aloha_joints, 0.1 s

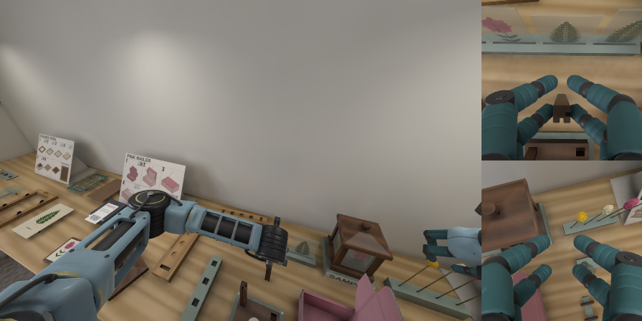R joints 62 73 -50 118 -113 89 -37, 506 -342 1140, 45 -11 -88, -24 -97 0, 23, tips 19 -19 131, 19 20 131, -19 20 131, -19 -20 131. L joints 74 28 -95 110 -134 81 -2, 473 43 968, 44 1 -90, 1 -100 0, 9, tips 19 13 130, 19 -12 130, -19 -15 130, -19 15 130. Torso joints 797. Base. Head 21 30. Camera 138 31 1522, 81 31 -51, 35 -94 0
[1.287, 0.488, -1.662, 1.923, -2.347, 1.422, -0.031, 0.08, 0.019, 0.013, 0.130, 0.019, -0.012, 0.130, -0.019, -0.015, 0.130, -0.019, 0.015, 0.130, 1.084, 1.278, -0.865, 2.066, -1.980, 1.555, -0.646, 0.21, 0.019, -0.019, 0.131, 0.019, 0.020, 0.131, -0.019, 0.020, 0.131, -0.019, -0.020, 0.131, 0.797, 0.000, 0.000, 0.000, 0.362, 0.528]

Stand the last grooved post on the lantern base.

[1.289, 0.487, -1.661, 1.921, -2.345, 1.422, -0.033, 0.00, 0.019, -0.003, 0.122, 0.019, 0.011, 0.117, -0.019, 0.011, 0.116, -0.019, -0.012, 0.116, 1.084, 1.278, -0.865, 2.066, -1.980, 1.555, -0.646, 0.21, 0.019, -0.020, 0.131, 0.019, 0.020, 0.131, -0.019, 0.020, 0.131, -0.019, -0.020, 0.131, 0.797, 0.000, 0.000, 0.000, 0.362, 0.528]
